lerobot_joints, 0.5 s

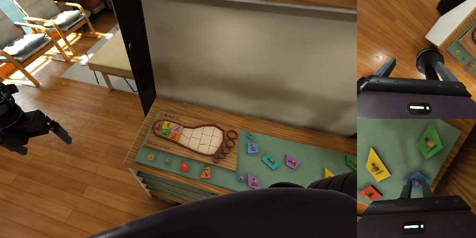R joints 95 111 -133 56 -56 19 -133, 60 -752 32, 0 0 -100, -11 -99 0, 26. L joints 136 55 -136 114 -74 20 142, 435 287 256, 0 0 -100, 0 -100 0, 110. Torso joints 798. Base. Camera 123 -23 679, 56 -17 -81, -29 -96 0
{"right_j1.pos": 94.7, "right_j2.pos": 111.2, "right_j3.pos": -133.0, "right_j4.pos": 55.6, "right_j5.pos": -55.7, "right_j6.pos": 19.2, "right_j7.pos": -132.8, "right_grip.pos": 23, "left_j1.pos": 135.8, "left_j2.pos": 54.8, "left_j3.pos": -135.7, "left_j4.pos": 114.4, "left_j5.pos": -74.4, "left_j6.pos": 19.8, "left_j7.pos": 142.2, "left_grip.pos": 100, "t1.pos": 798.0, "forward.pos": 0.0, "left.pos": 0.0, "turn_left.pos": 0.0}

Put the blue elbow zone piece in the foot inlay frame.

{"right_j1.pos": 94.7, "right_j2.pos": 111.0, "right_j3.pos": -133.1, "right_j4.pos": 55.3, "right_j5.pos": -55.7, "right_j6.pos": 19.4, "right_j7.pos": -132.8, "right_grip.pos": 0, "left_j1.pos": 135.8, "left_j2.pos": 54.7, "left_j3.pos": -135.7, "left_j4.pos": 114.4, "left_j5.pos": -74.4, "left_j6.pos": 19.8, "left_j7.pos": 142.2, "left_grip.pos": 100, "t1.pos": 798.0, "forward.pos": 0.0, "left.pos": -0.1, "turn_left.pos": 0.0}
